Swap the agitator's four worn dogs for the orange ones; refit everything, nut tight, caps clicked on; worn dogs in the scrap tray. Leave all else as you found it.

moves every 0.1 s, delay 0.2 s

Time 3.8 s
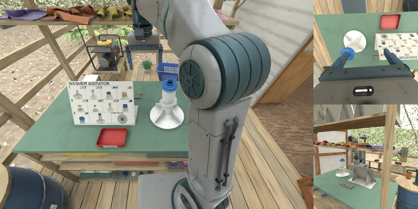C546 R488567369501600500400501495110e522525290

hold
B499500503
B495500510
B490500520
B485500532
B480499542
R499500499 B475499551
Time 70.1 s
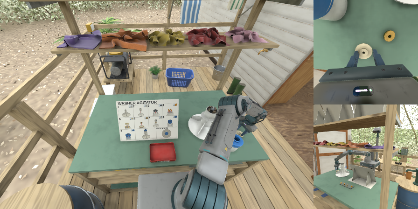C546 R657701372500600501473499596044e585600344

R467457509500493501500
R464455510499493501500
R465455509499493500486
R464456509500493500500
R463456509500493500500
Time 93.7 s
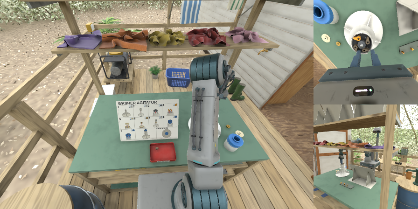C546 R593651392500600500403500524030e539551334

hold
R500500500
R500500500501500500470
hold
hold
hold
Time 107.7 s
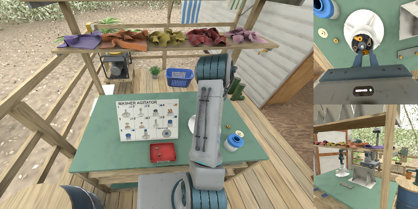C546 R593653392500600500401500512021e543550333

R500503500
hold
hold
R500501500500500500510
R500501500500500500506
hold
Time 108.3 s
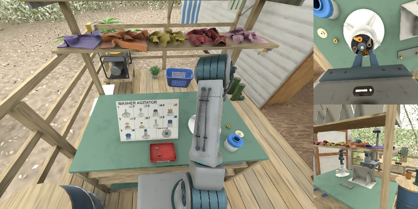C546 R593654392500600501401500512021e543551334

hold
R500494499500499500500
R499484499500497500500
R499478499500492500500
R498480498500484500500
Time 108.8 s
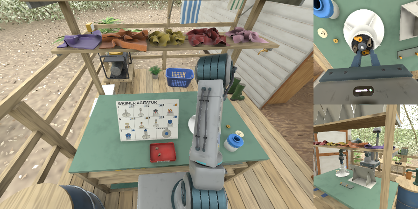C546 R593653391500600500401500511027e543551333

R497487495500473500500
R495494493500461500500
R494498491500453500503
R494500491500451499500
R494499491500451499500e506492488
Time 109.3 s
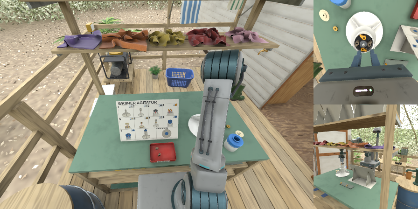C546 R591645389500600500407500464027e545545327

R494500491500452500500e506493489
R494500492500457500500e506494491
R496501494500467500500
R497500497500479500500
R499501498500491500500
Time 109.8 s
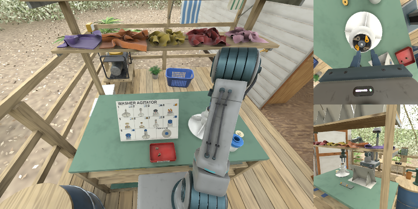C546 R588645385500600500464500407030e549541321

hold
R500500500500500500500
hold
R500505500
R501515500
R501521500
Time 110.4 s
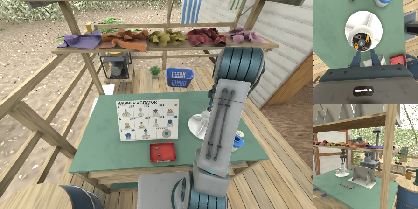C546 R588646384500600500476500403030e550540320

R501519501500499500500
R500512500
hold
hold
hold
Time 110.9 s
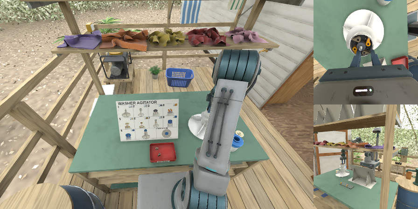C546 R588654384500600500477500403030e551543323

R500500500500501500470
hold
R500500500500500500500
hold
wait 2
R500489500
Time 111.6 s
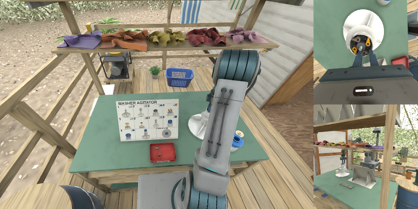C546 R588654384500600500477500403021e551543323

R500479500
R500474500
R499476499500499500500
R491482494499496500500
R480491487498493500500
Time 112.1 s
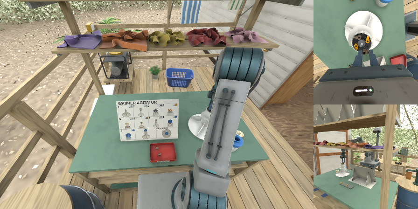C546 R588646384500600500477500403021e551541320

R468503480497489499500
R459513474495485499500
R456523471494483500500
R456528472494482501500
R458530473494483501500
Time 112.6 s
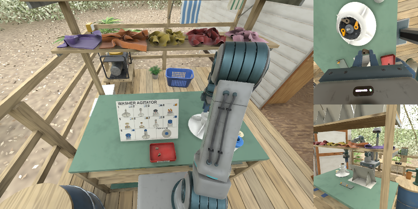C546 R574646375502600495495495400021e545535314

R458530473495483501500
R458530472495483501500e483502506
R458529472495482501500
R458529472494482500500
R458530472494483500500
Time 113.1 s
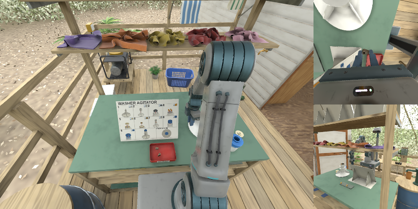C546 R551662361503599486527485405021e538535315

R458530473495483501500
R458531473495483502500
R459531473494483502500
R460531474494483502500
R462531476494484503500
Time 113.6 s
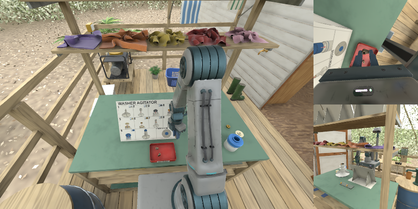C546 R529678346508597477555477420021e528540322

R467531478495487503500
R477530485497491502500
R487528491498495501500
R495527496499498501500
R499524499
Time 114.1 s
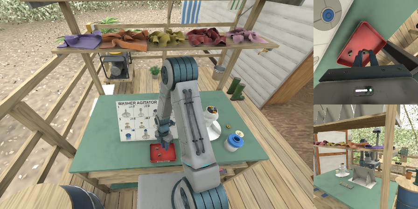C546 R512696336511595471574473438021e515554335

R500515501
hold
R500500500
hold
R500500500500500500510
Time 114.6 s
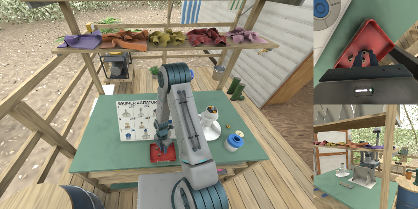C546 R512702335510595471574473438021e514560339

hold
hold
hold
R500498500
R501488500e498489491
R502477500e502480484
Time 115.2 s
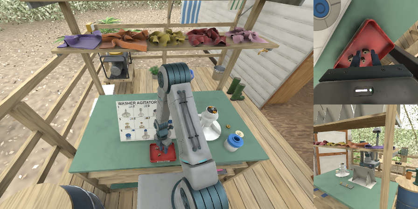C546 R512702335510595471574473438031e514560339

R506472503501500500500e509476482
R512473506502500500500
R524473513503501501500
R535473518504501501500
R542472521504501501500
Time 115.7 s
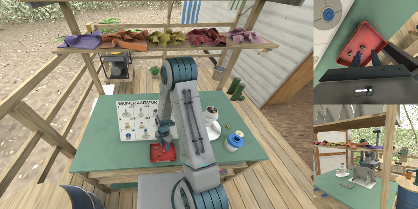C546 R514692337510596472574474438031e517551332

R543472522505502501500
R543472523505502501500
R543472523505502501500
R542473525505502501500
R539474528505502501500
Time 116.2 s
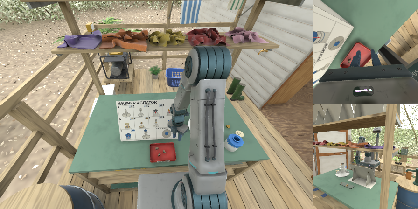C546 R535677347507598480573481434031e533540322

R533476535505501501500
R527478541505501502500e511501499
R522480547505502502500
R519482550505502501500
R518484551505502501500
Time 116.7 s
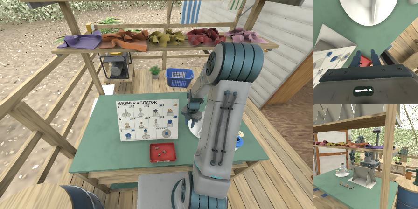C546 R554664364504599489571489430031e544536316

R516486552505502501500
R512492553504502501500
R508499553504502501500
R504507554503502501500
R501511554502502501500
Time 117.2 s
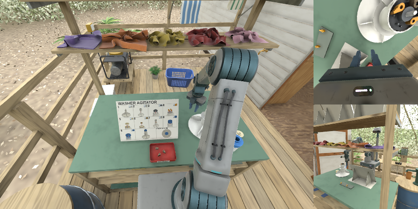C546 R563656391501600496568497427031e549543324

R494516551
R487520547501502500500
R478524541
R471528535501502500500
R466531531501502500500
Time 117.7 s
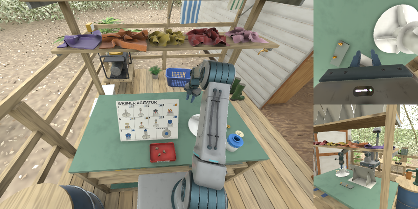C546 R562662417500600499566499425031e550562341

R463531529501502500500
R459529524501502500500
R456526519
R452522513501502500500e470527511
R449520509
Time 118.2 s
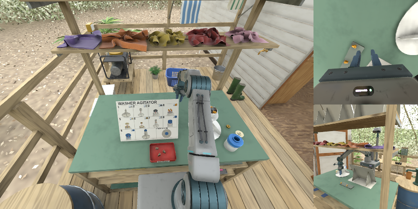C546 R544677434500600499563500423031e541582354

R447518505500502500500
R448517503500502500500
R450516503500502500500
R455516503
R470518502
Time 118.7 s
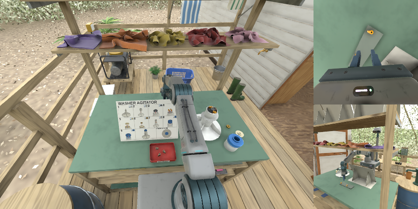C546 R518688439500600500561500420031e526596358

R486519501
R496513501
hold
hold
hold
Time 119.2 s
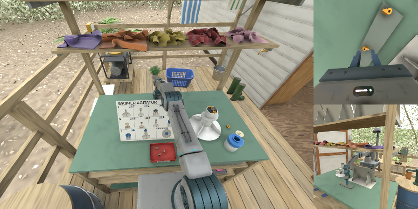C546 R504696440500600500560500420031e518607358

hold
R501506500500501500500
R502511500
R502513500500501500500
R501510500
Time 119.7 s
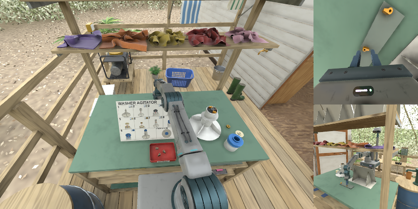C546 R504698440500600500559500419031e519608359

R500506500
R500502500
hold
R500500500500500500469
R500500500
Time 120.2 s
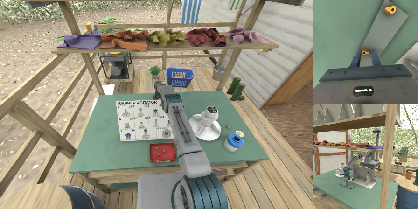C546 R505702440500600500559500419031e519611359

hold
hold
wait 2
R501488500
R504476500500501500500
R515472499500503500500
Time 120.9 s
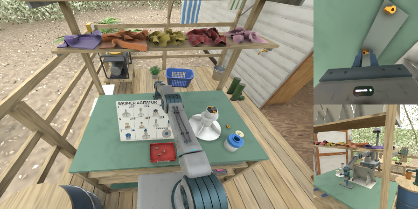C546 R505702440500600500559500419021e519611359

R529478497500505500500
R542480497500508500500
R550479496500510500500
R554479495500510500500
R554479494500510500500
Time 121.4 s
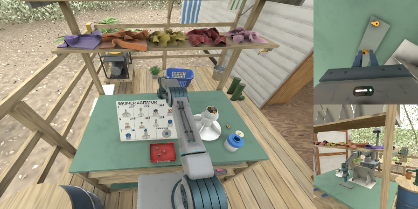C546 R516690439500600500553500415021e525598358

R552478492500510500500
R550476488499510500500e521474490
R547474482499510500500
R544472478500510500500
R543470475500510500500
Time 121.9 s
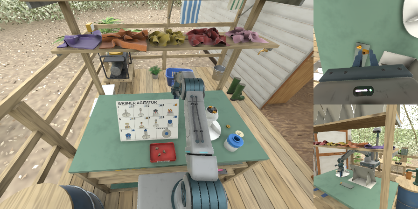C546 R543679435500600500536500407021e538584354

R542470473499510500500
R539470470499510500500
R536470468500510500500
R532468465500511500500
R530469463499511500500
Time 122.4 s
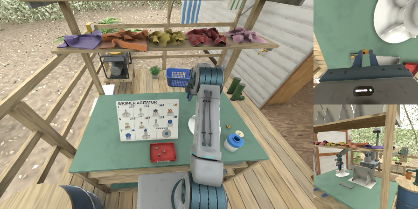C546 R565664421500600500518500402021e548565344

R528471460499510500500
R527474457499510500500
R524479454499510500500
R521486454499509500500e499475471
R516495463500507500500
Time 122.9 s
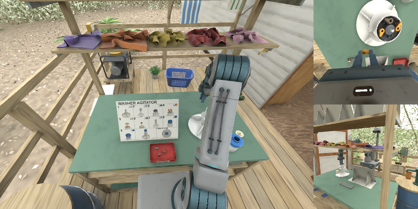C546 R581648401500600501499501400021e553548328

R509502475500505500500
R505510487
R502514495499501500500
R501511499
hold
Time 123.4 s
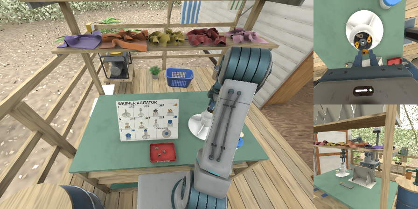C546 R588646384500600500488500401021e553540319

hold
hold
hold
R500501500
R500502500500499500500
R500503500
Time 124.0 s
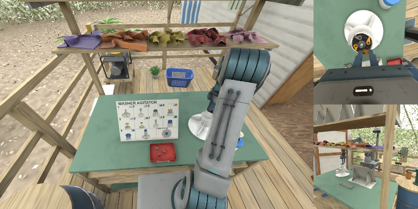C546 R588649384500600500487500401021e554541320

R500504501
R500504500
R500505500
R500505500
R500505500
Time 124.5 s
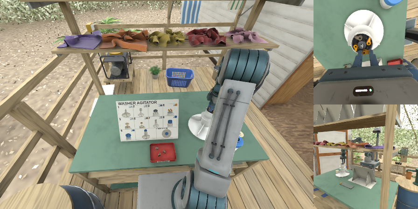C546 R588651384500600500488500401021e554542321

R500504500
R500505499
R500505500
R500504500
hold
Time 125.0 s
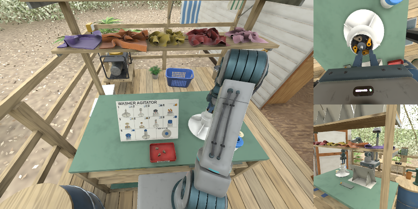C546 R588654384500600500488500401021e555543322

hold
R500500500
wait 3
R500500500500500500510
R500501500500500500506
hold
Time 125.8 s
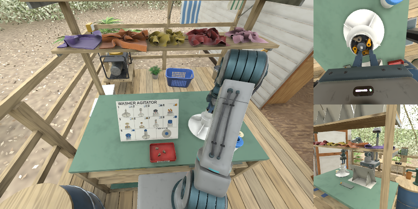C546 R588654384500600500488500401021e555543322

R500501500
R500497500
R500488500
R501480500
R504478500500501500500
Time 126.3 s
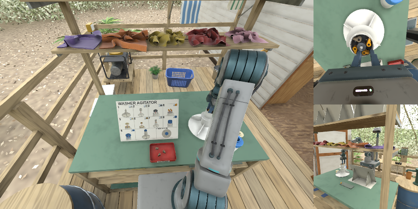C546 R588653384500600500488500401027e555543322

R511483502500503500503
R522491505500506500500
R528497506500507500500
R526500506500506500500
R518501504500504500500
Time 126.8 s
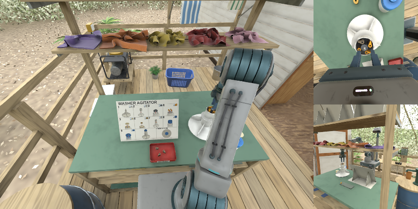C546 R595645385500600500482500402030e555541320

R509501502
hold
hold
hold
R500500500500501500500
R500504500500500500500
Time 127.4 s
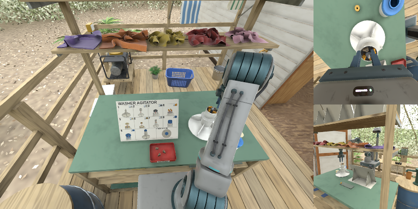C546 R601645387500600500478500403030e559544322

R500514501500497500500
R500521501500496500500
R500520501
R500513500
R499506499
